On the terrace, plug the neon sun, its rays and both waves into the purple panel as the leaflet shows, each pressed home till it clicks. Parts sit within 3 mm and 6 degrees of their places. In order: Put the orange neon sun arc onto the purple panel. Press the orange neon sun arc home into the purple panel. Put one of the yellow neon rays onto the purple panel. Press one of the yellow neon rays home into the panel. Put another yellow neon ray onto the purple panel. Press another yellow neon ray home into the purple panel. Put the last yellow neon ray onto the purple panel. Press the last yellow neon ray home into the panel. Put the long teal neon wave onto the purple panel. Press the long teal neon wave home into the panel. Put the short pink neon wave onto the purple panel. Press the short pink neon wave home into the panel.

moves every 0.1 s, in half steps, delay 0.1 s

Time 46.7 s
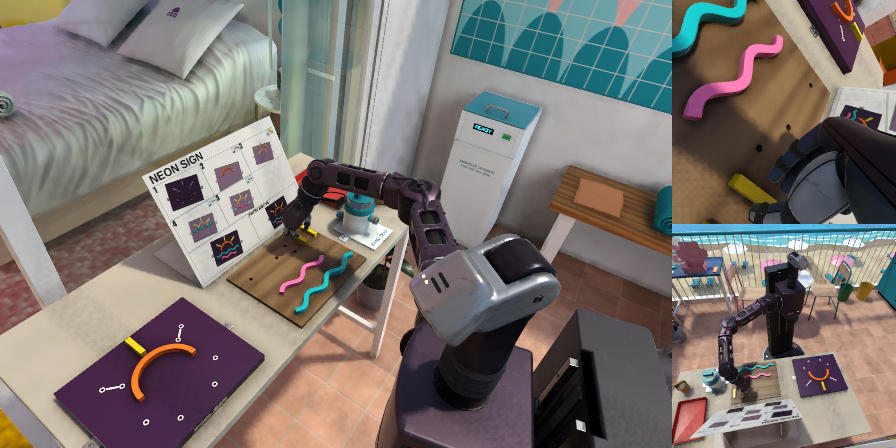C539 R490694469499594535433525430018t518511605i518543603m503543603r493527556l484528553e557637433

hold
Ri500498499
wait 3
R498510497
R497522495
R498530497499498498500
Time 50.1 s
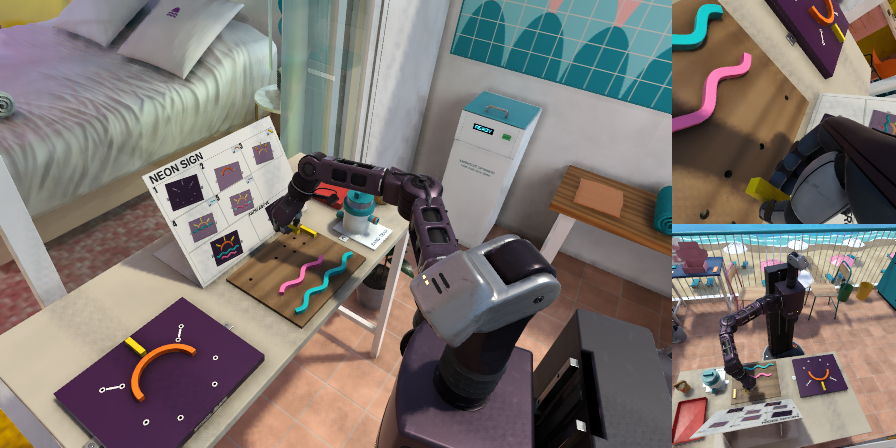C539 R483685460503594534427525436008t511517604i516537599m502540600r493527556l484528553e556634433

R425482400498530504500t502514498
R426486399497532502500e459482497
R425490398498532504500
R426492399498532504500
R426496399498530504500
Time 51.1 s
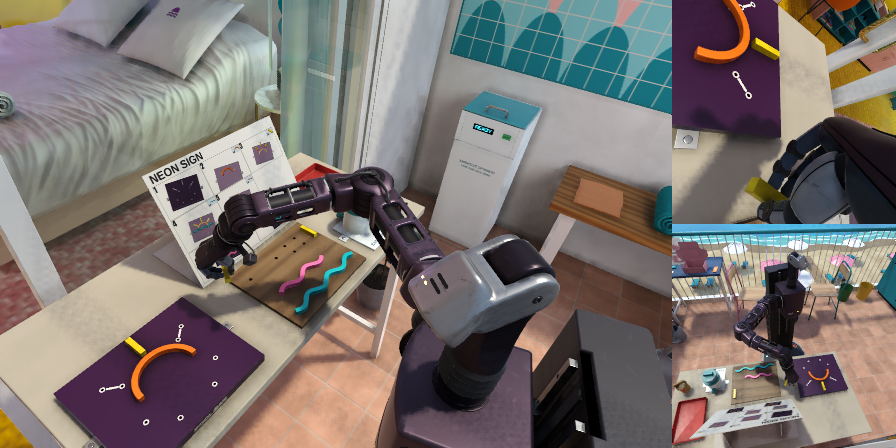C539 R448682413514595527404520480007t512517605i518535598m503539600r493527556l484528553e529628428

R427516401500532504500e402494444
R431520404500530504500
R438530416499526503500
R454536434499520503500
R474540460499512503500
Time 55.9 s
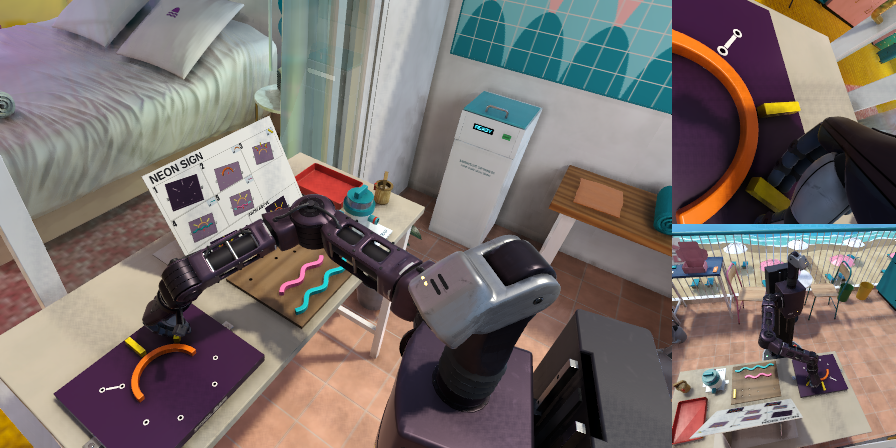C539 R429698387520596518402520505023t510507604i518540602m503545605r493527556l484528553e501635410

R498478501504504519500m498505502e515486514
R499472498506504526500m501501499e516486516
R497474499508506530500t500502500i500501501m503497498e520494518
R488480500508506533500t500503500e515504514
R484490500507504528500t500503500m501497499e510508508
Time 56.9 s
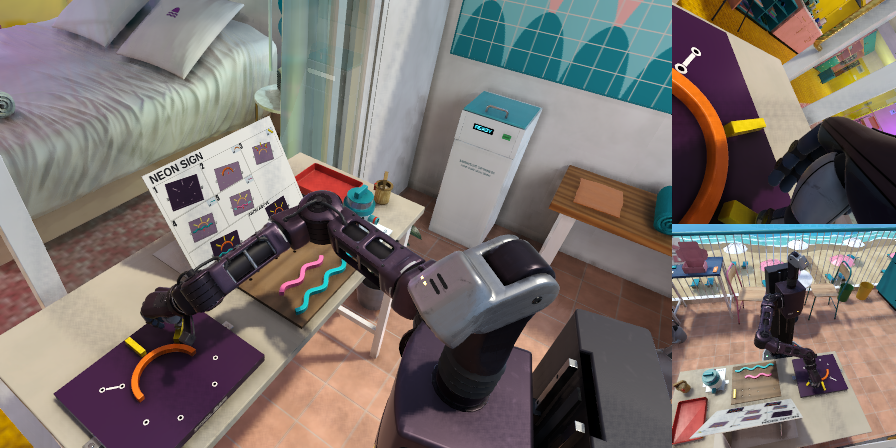C539 R424693389491596525401488511020t510510604i518541603m503545605r493527556l484528553e505635414

R501528502t503501501
R499532503t505501501
R499532505t507501501
Rt510503501
Rt512506501
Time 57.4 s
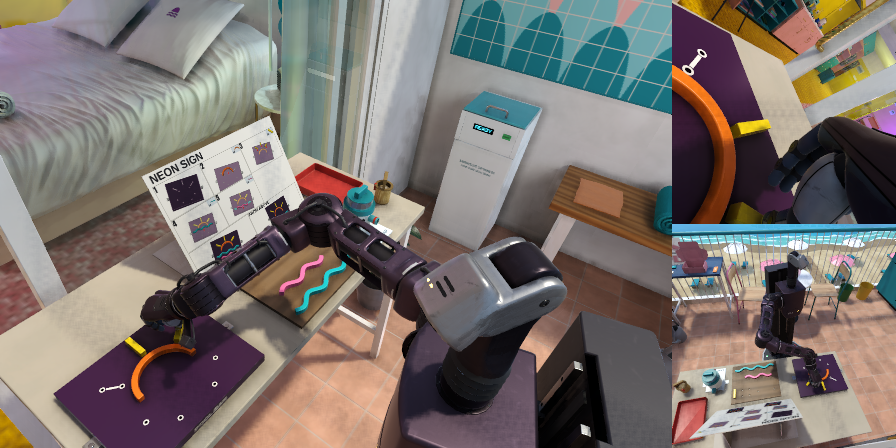C539 R425694387491596525401488511018t506512603i518541603m503545605r493527556l484528553e504636413

Rt514508501
Rt516511501
R497526507t518512500
R497504507t519512500
R499476510498502501500t519509499
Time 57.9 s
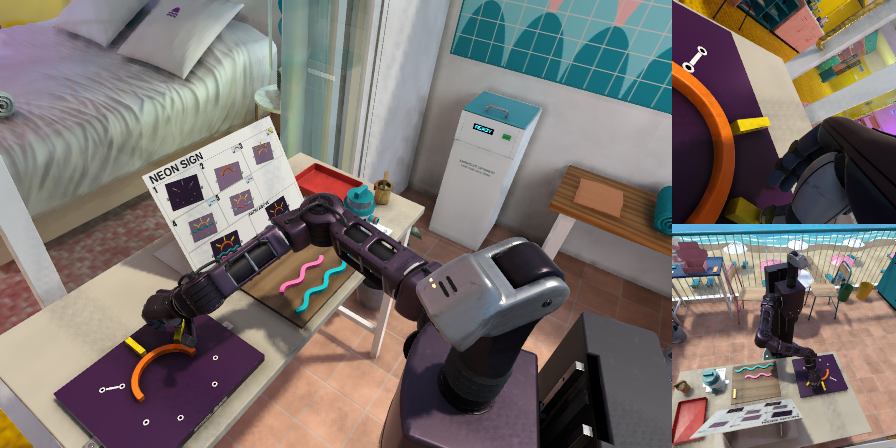C539 R426694388493596526401489511016t509515604i518541603m503545605r493527556l484528553e504636413

R515450529495516503500t516506499e527468521
R541432553492532502500t500494500
R568442579487548501500t489490501
R578462593483556499500t487491500e568478544
R581480601483560499500t490495500e569466538
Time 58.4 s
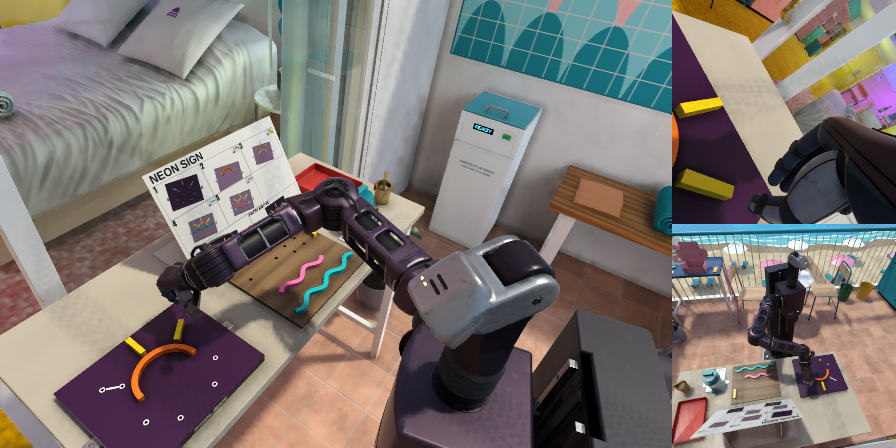C539 R434683400497598520406490534015t519515605i518541603m503545605r493527556l484528552e511630419

R582484603484562500500t495497500e569448531
R584486602485562502500e569456526
R585488603483562503500e574474526
R585492603484562505500e575490525
R586494605485562506500e576496522
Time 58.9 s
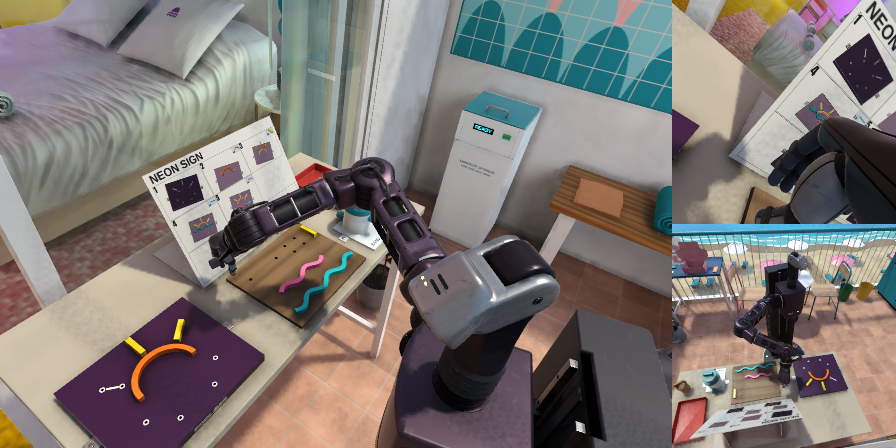C539 R453680424502600505435497576020t512511605i518541603m503545605r493527556l484528552e529622427

R586498602486562508500
R585500601486562508500
R586504602487562510500
R585506601491560512500
R585510601492560514500
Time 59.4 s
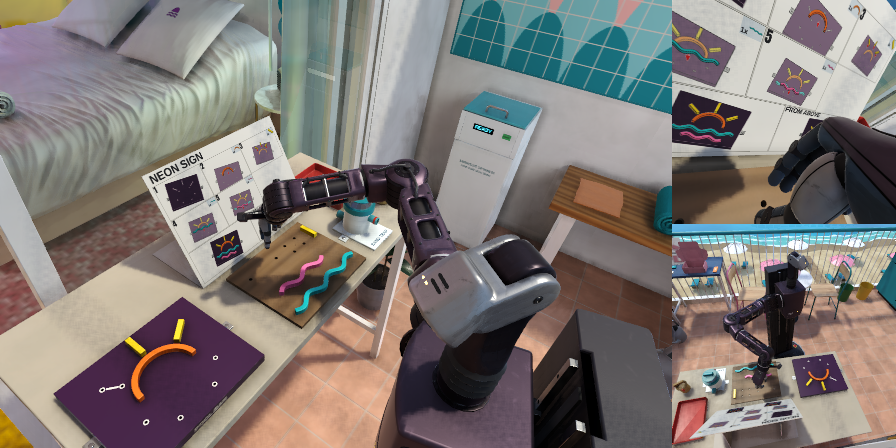C539 R473680449494600494480505598020t512511605i518541603m503545605r493527556l484528552e547624432

R584512599494560513500
R584516599495562515500e545518501
R582520595498560515500e539514500
R578526589499556514500
R564534573500546512500
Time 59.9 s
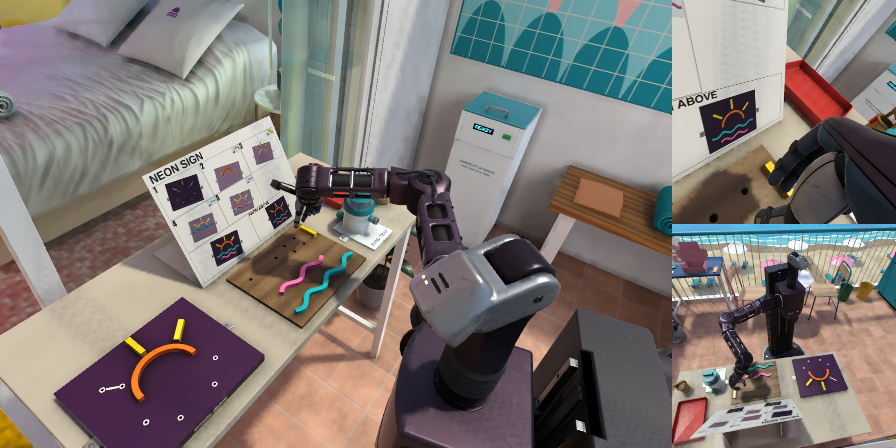C539 R493684474478598496529510595020t512511605i518541603m503545605r493527556l484528552e560630433

R539542547500530507500
R515542521500514504500
R502528503
hold
R501500497502500499500
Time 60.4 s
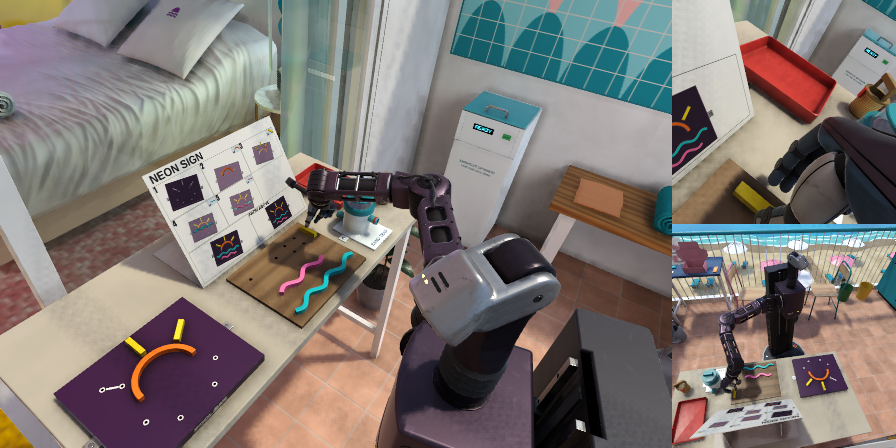C539 R500692482473596500545513588020t512511605i518541603m503545605r493527556l484528552e562633433

hold
hold
Rt500504500i500504503m501497497
hold
hold
Ri500501500
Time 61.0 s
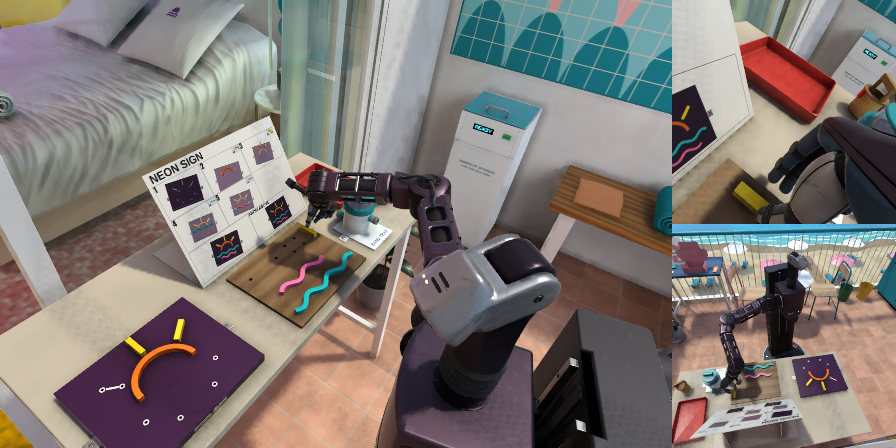C539 R500692482473596500546512588017t512514605i518545606m504543602r493527556l484528552e562633433

hold
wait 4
R496510498
R492522495
R491532496
R493532497
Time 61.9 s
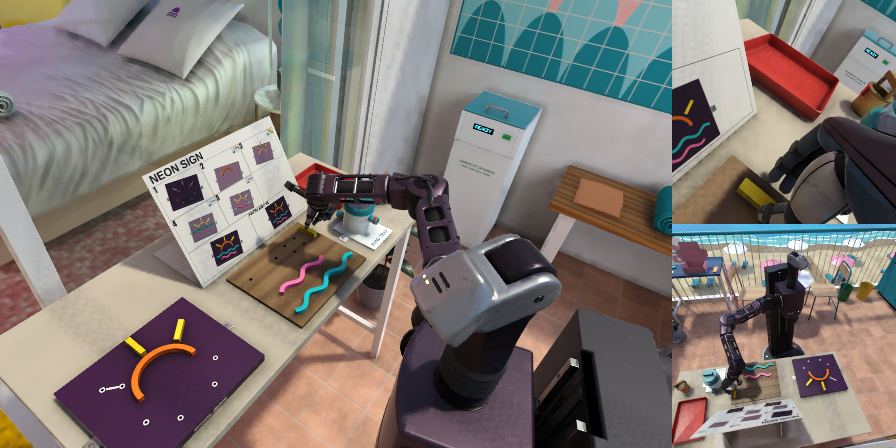C539 R499695482473596500545512588017t512515605i518546605m504543602r493527556l484528552e561633433

R496528498
R498520497
hold
R501502497
hold
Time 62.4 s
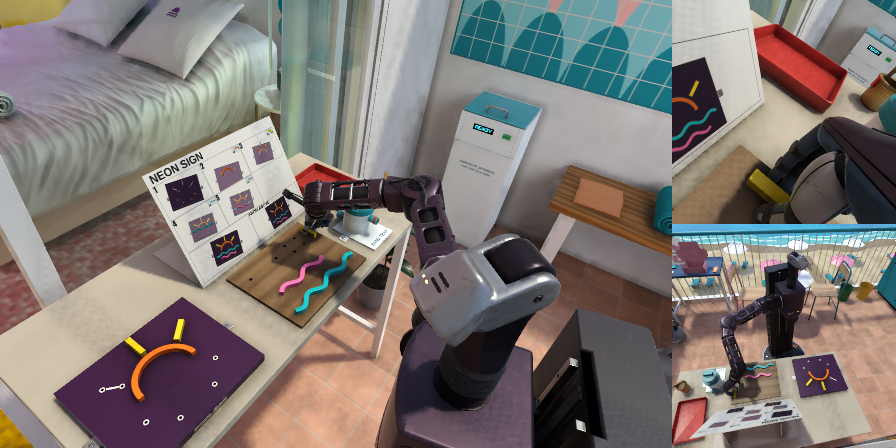C539 R498700482474596500546512588017t512515605i518546605m504543602r493527556l484528552e558634433

hold
Rt501510500i500498499m500498499
hold
Rm500498499
Rt501506499m500498498
Rt501508498i500498499m500497497
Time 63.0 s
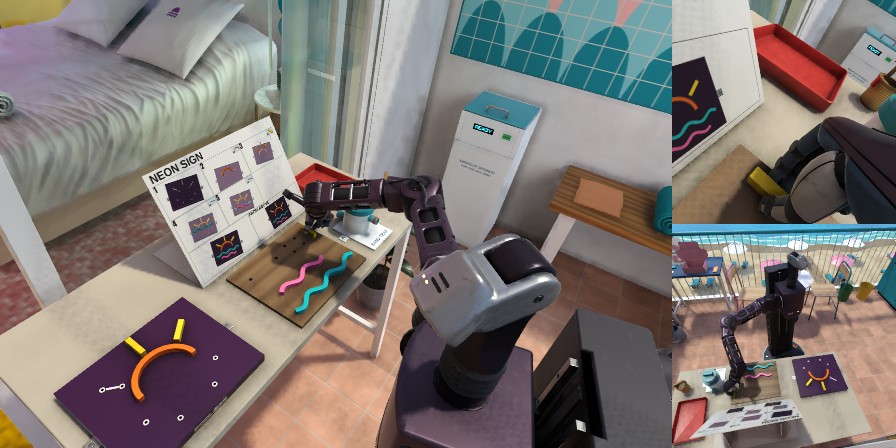C539 R498700482474596500546512588009t513521605i518545605m504542602r493527556l484528552e558634433

Rt501510497i499496498m500496496
Rt501512497i499495498m500495496
Rt502513497i499494498m501494497
Rt502514497m501493497
hold
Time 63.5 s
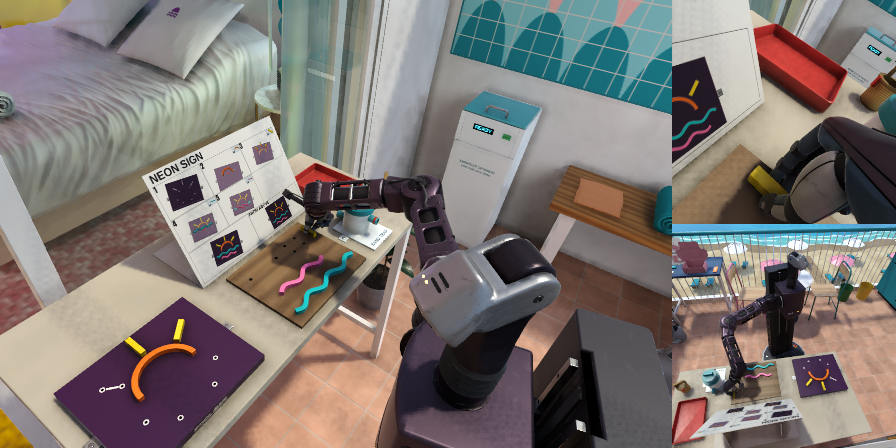C539 R498700482473596500546512588007t514523605i517544605m504542601r493527556l484528552e558634433

hold
hold
R499484498
R499466498
R497442495500498500500
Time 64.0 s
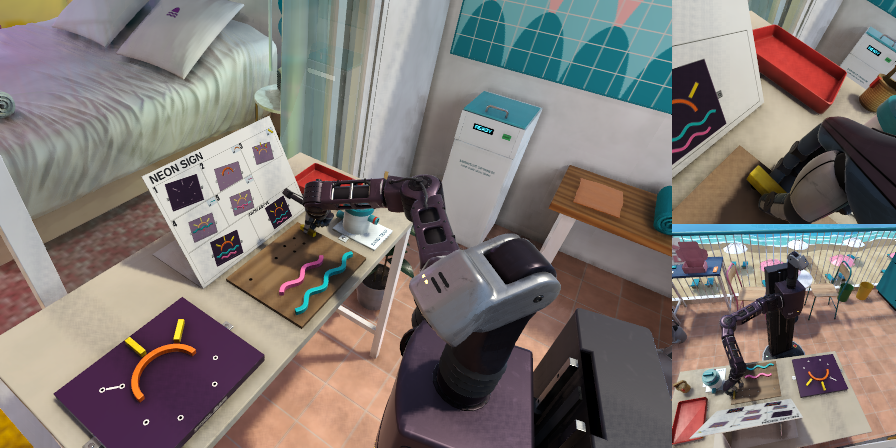C539 R498699482474596500546512588007t514523605i517544605m505541601r493527556l484528552e558634433

R492430486500496500500
R475432461500492500500
R455446436500486500500
R439464413500480500500
R433476407500478500500e469480500
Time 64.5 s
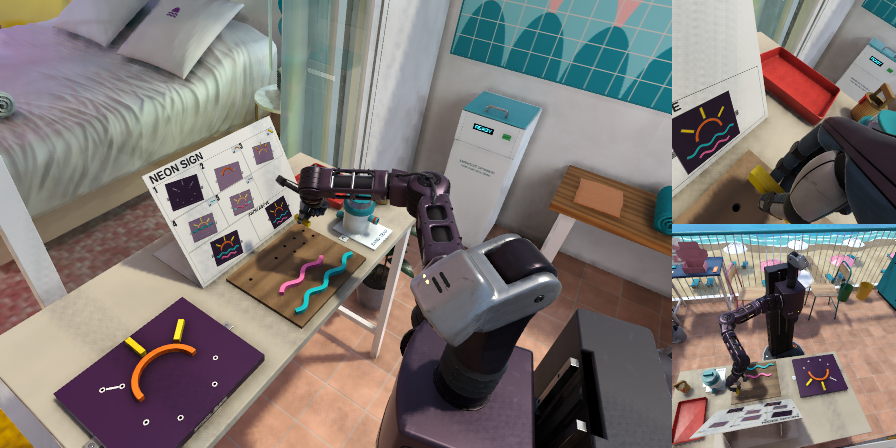C539 R492685474473596499539512591007t515523605i517544605m505541601r493527556l484528552e560631433

R431484404502478499500e461466497
R431486404502478499500e449462496
R430486402500478500500e445466493
R431488404500478500500e441470491
R432490405500480500500e437474488
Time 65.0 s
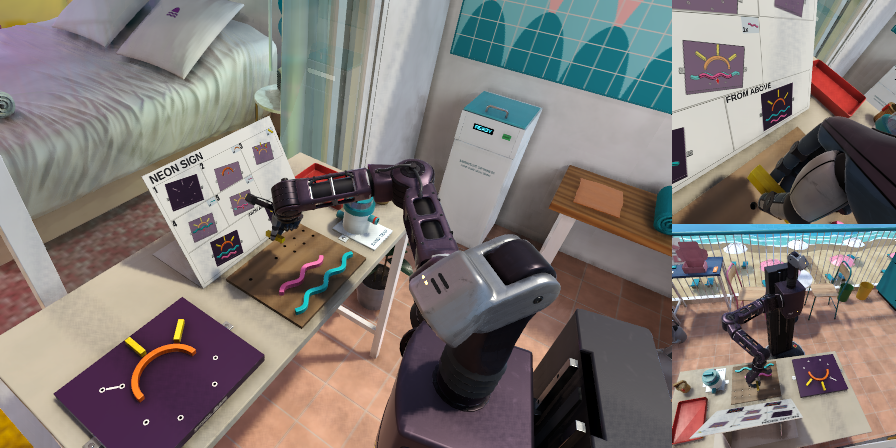C539 R478682453474597496524511596007t515523605i517544605m505541601r493527556l484528552e550624432

R431492404500478500500e431468482
R432494401500478500500e426464477
R433494403500478500500e425468472
R432496401500478500500e421468465
R430498402500478500500e420468459
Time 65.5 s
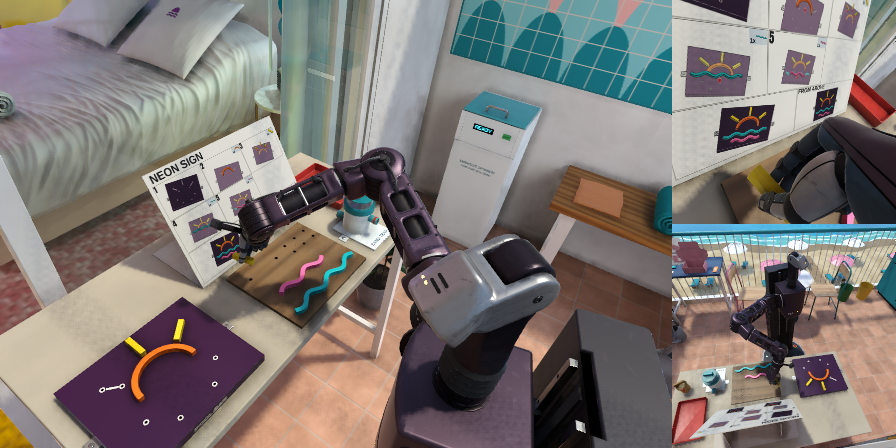C539 R460680428476597491505510599007t515523605i517544605m505541601r493527556l484528552e533616427

R431496404500478500500e422474455
R431498404500478500500e424486454
R433502403500478500500e429496454
R433502403501478502500e428500450
R433504403501478502500e431504446
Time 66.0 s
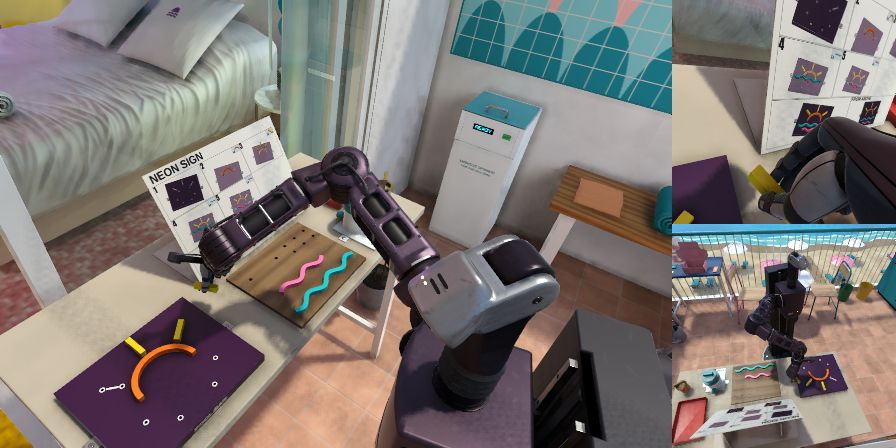C539 R444680407478597488489510599007t515523605i517544605m505541601r493527556l484528552e514611417

R433504403501478502500e433506442
R433506403500478500500e433512438
R433508403500478500500e436516436
R433510403501478502500e440516431
R433512403501478502500
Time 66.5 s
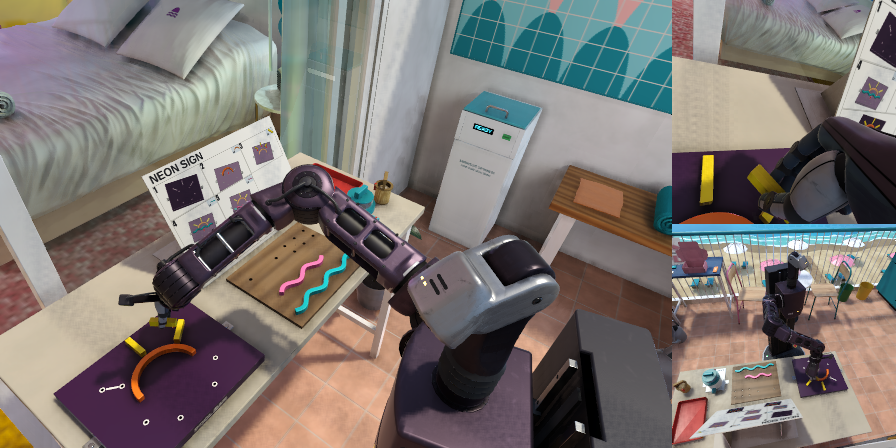C539 R426682382481597484469509595007t515523605i517544605m505541601r493527556l484528552e498613402

R431512404501478502500
R435514406501480502500
R442522418501482502500
R457530435501486502500
R476536463
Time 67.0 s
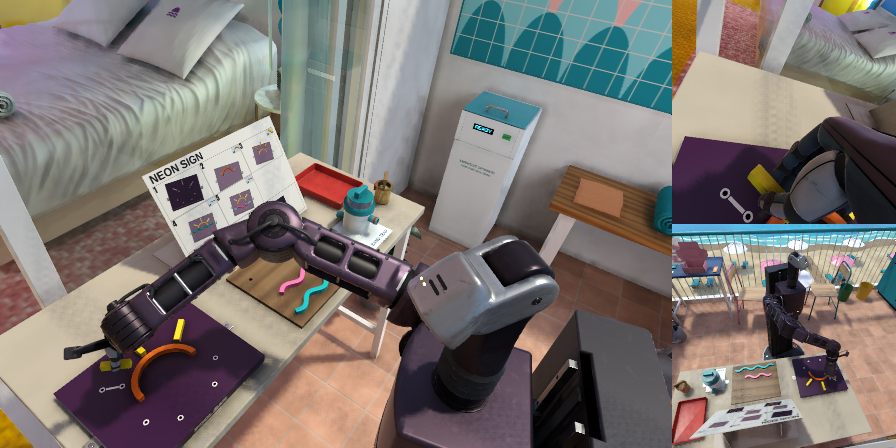C539 R411686360484597482454509588007t515523605i517544605m505541601r493527556l484528552e485621384

R491536485
R499526498
hold
hold
hold
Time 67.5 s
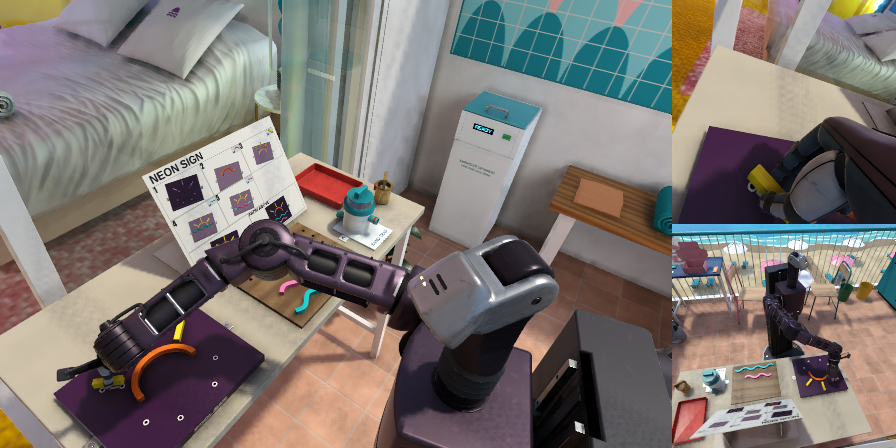C539 R409693357484597482452508587007t515523605i517544605m505541601r493527556l484528552e482627379

R502498499501498502500
R502502499502494503500
R502504499501492506500
R502506499502490508500
R500506500502490508500
R500508500
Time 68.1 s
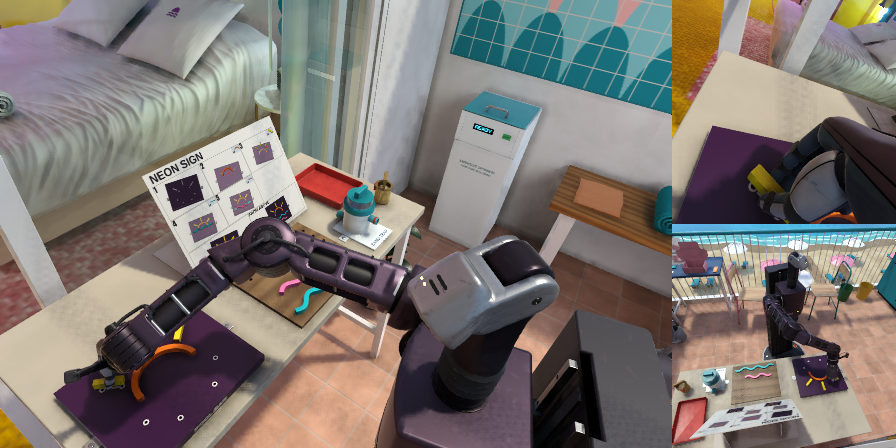C539 R409693357481596482447505585007t515523605i517544605m505541601r493527556l484528552e483627381

R500510500501496502500
R502510499
R502508499
R502508499
R502508499
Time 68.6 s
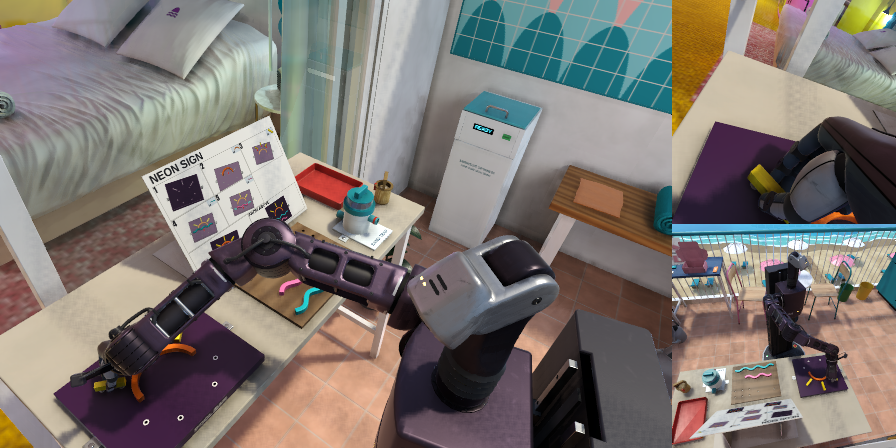C539 R409696358480596482445504583007t515523605i517544605m505541601r493527556l484528552e483628382

R501506497
hold
hold
hold
Rt497487500i500504500m500507505
Rt497483499i500507500m500508506
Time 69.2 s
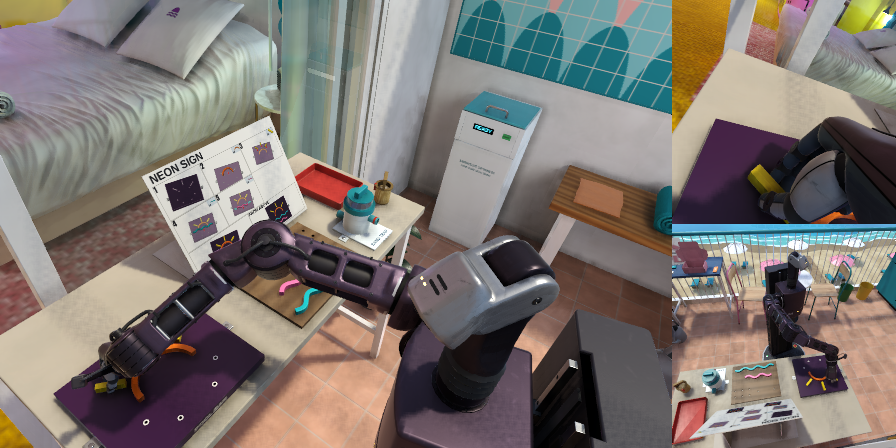C539 R408697358480596482445504583007t515523605i517544605m505541601r493527556l484528552e483629381

Ri500508500m500510506
Ri500502500m500502501
R502500499t499501500i500498500m500499499
Rt500505500i500496500m499496497
Rm499496497
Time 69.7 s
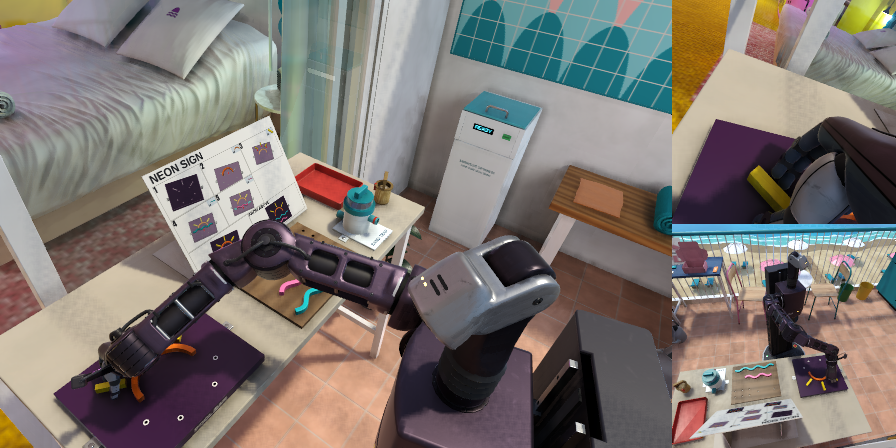C539 R408697358480596482445504583029t512507604i517550605m505547606r493527556l484528552e483629381

Rt500504500
hold
Ri501500501
hold
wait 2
R500490500504500502500
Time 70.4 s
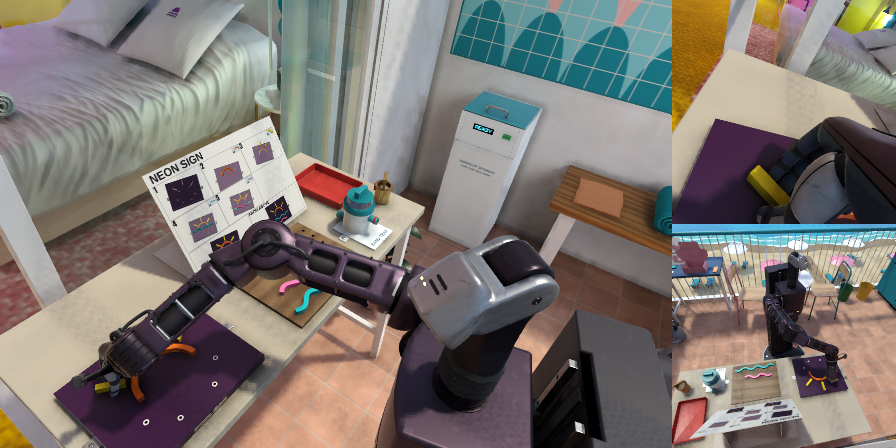C539 R409697358480596482445504583020t512513604i518548606m504544603r493527556l484528552e483629381

R500480500507500503500
R499474498512498505500
R499476498513496506500
R493482504516496507500
R490490511516496507500
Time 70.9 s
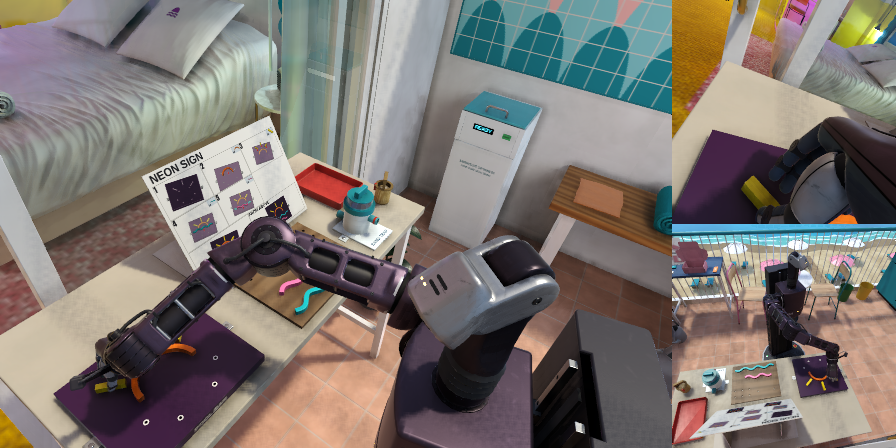C539 R408693358477597489443496582020t512513604i518548606m504544603r493527556l484528552e483626381

R488498512512498505500
R493506509508498505500
R498512504e500516504
R500518500501500502500e500522504
R500520500e499524503
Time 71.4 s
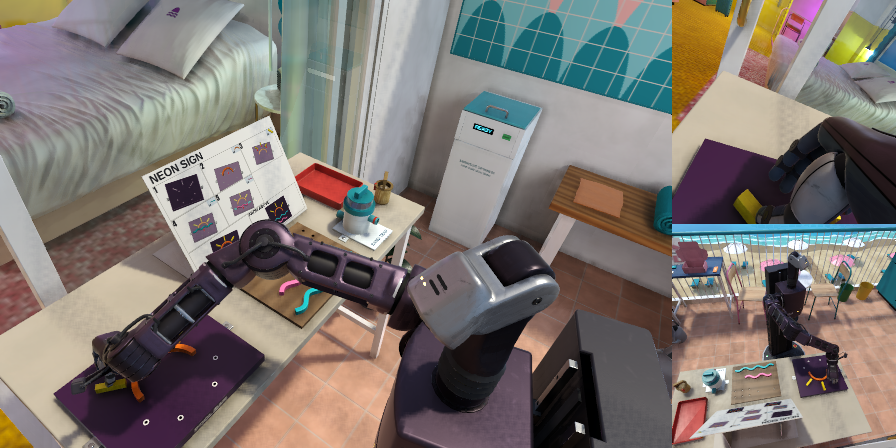C539 R406693361473596495442488581020t512513604i518548606m504544603r493527556l484528552e483627380

R500528500t500501501
R500532500
R497534499
R496534500
hold
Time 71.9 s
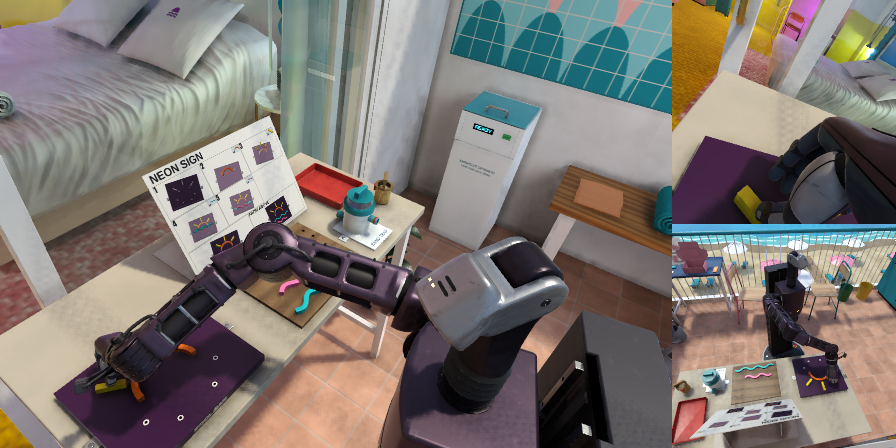C539 R407694360473596494443489581017t514515604i518548606m504544603r493527556l484528552e483629381

hold
R494508501t498497501
R498480504
R514452524506494499500t497495500
R541430545507486500500e537436566
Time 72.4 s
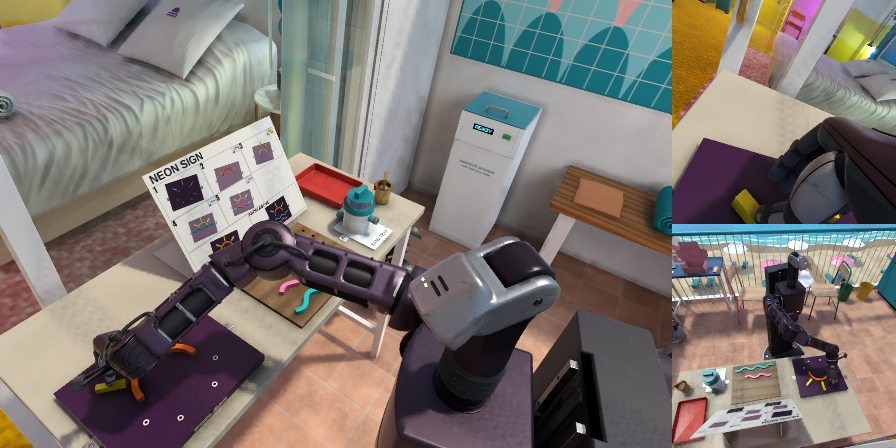C539 R406692361474596495442489581020t512513605i518548606m504544603r493527556l484528552e483629381

R571438572509480499500t499500500e559434595
R586460586509476499500t500502500e575446607
R596478594508472498500e590460612
R599484592508472498500e604466608
R602486586510472497500e614494607
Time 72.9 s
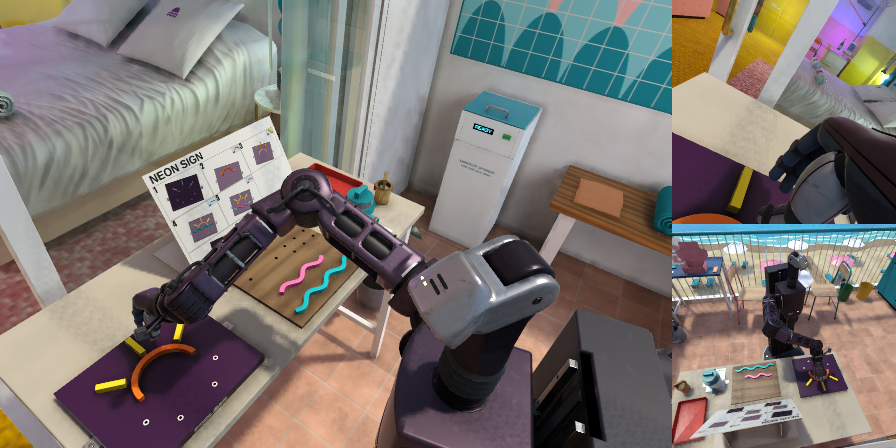C539 R424681380475597496428484568020t511513605i518548606m504544603r493527556l484528552e497616403

R607488583510472497500e626512602
R608490580509472499500e642532597
R611494578509474499500e652538584
R614498574509474499500e661552567
R614500570509474499500e669556549
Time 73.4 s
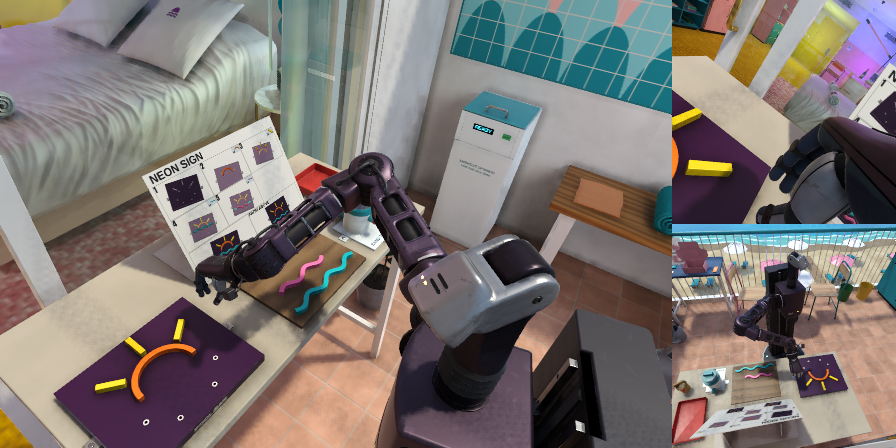C539 R449679400476597498415480549019t511513605i518548606m504544603r493527556l484528552e528619426

R617502568507474500500e678562529
R618504565507474500500
R620506561508474502500
R621510559510474501500
R622514558508476502500
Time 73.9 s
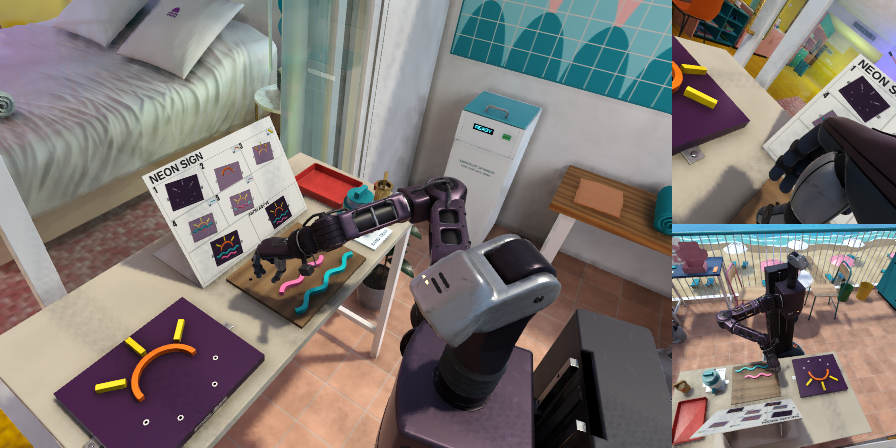C539 R477680416475597500407476528019t511513605i518548606m504544603r493527556l484528552e569633432

R623514555508476502500
R624516552508476502500
R622520549507476500500e606534421
R607530543505480501500
R585540533505484501500
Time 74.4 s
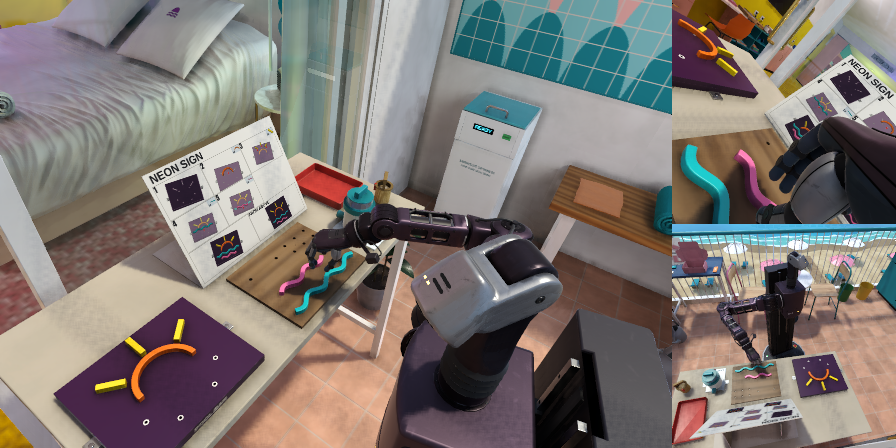C539 R507684429473596501404473508019t511513605i518548606m504544603r493527556l484528552e603647416

R549548520504490500500
R518546508
R498530501
hold
hold
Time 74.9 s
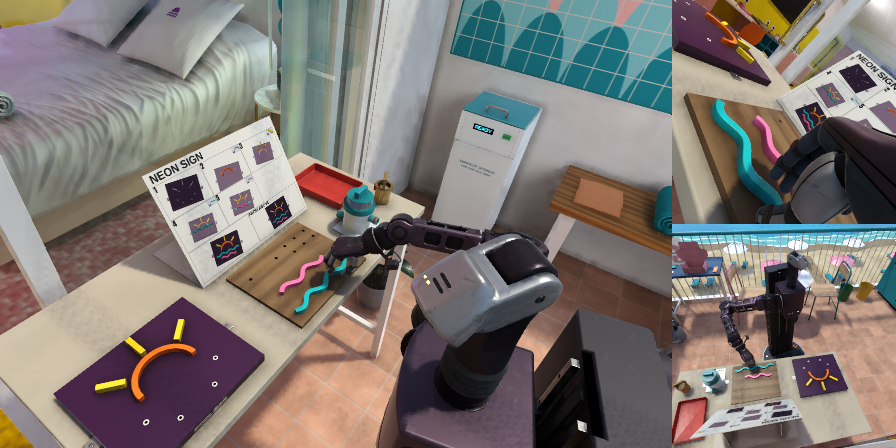C539 R515693433472596501404472501019t511513605i518548606m504544603r493527556l484528552e611651408

hold
hold
hold
R497500499
R496500500
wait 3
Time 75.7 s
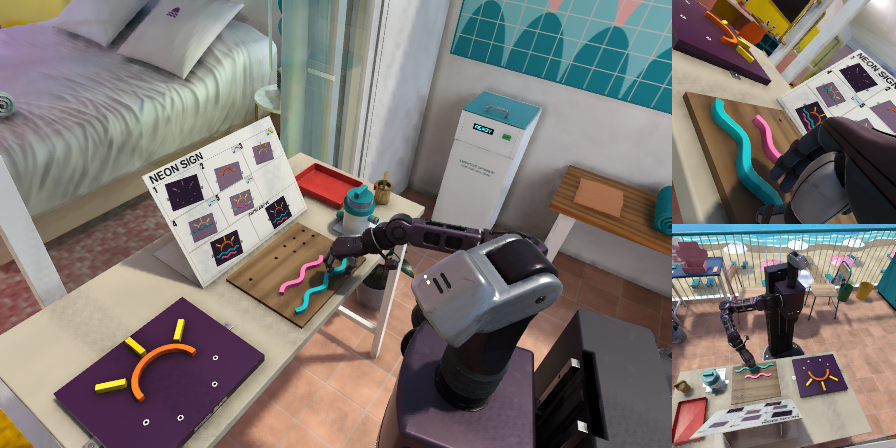C539 R515693433472596501404472502019t511513605i518548606m504544603r493527556l484528552e610650409

Rt502512500i500509500m499507501
Rt503526498i499509500m500511501
Ri499509500m500511501
Rt502515497i500512500m500513501
Ri501513500m500513501
Ri501511499m500514500
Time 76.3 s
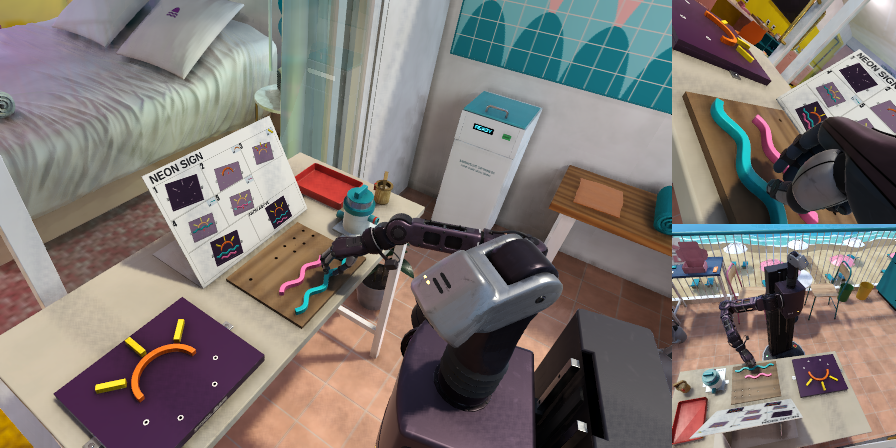C539 R515693433472596501404472502008t514538603i517559606m503557605r493527556l484528552e610650409

Rm500509500
Ri500503500m500505500
hold
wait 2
R496512498
R493524497499498498500
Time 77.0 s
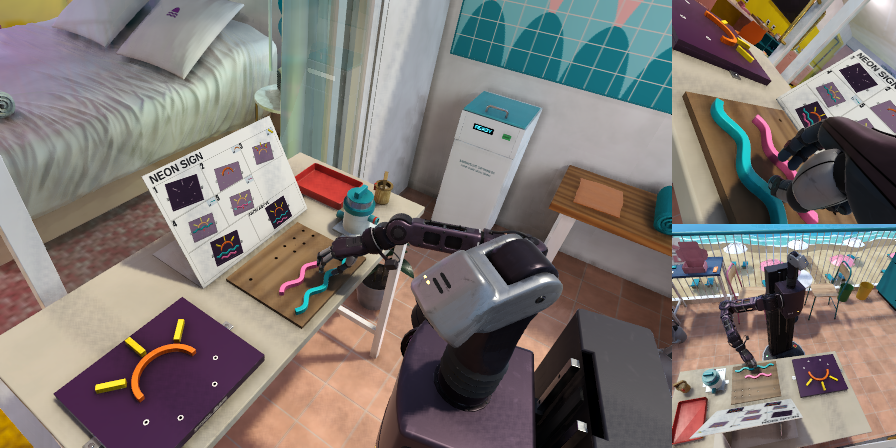C539 R515693433472596501404472502019t515539602i518571605m503571605r493527556l484528552e610650409

R492534498
R493534500e490512506
R495530499
R496522498
R496512498
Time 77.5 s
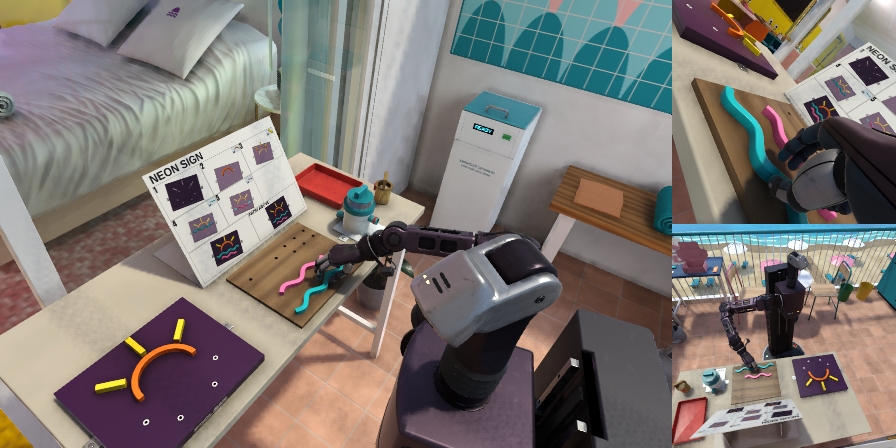C539 R514700433473596500404473501019t515539602i518571605m503571605r493527556l484528552e608652410

hold
Rt499499501
hold
Rt498499501
Rt499501499m500499500
Rt500504498i500490500m500490500
Rt501507496
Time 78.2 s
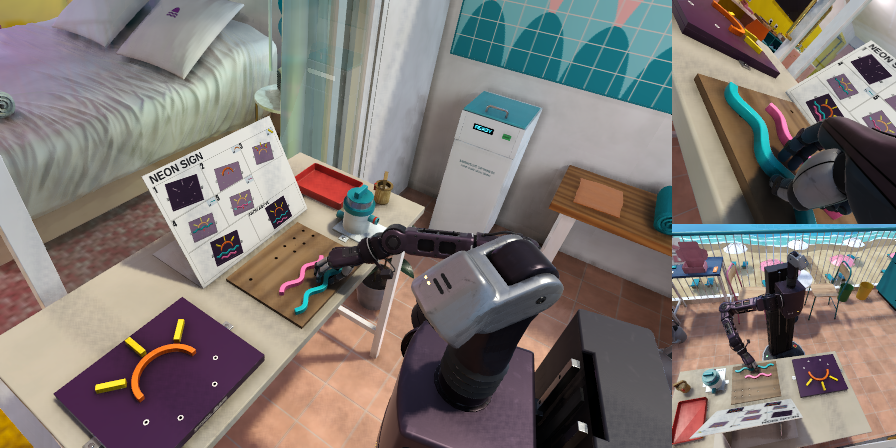C539 R514701433473596500404473501016t514541601i518571606m503570605r493527556l484528552e608652410

Rt501508495
Ri500493499m500496500
R499500498t501508495i500491498m500494499
R499500498t501509495i499491499m501492499
Rt501511495m501491498
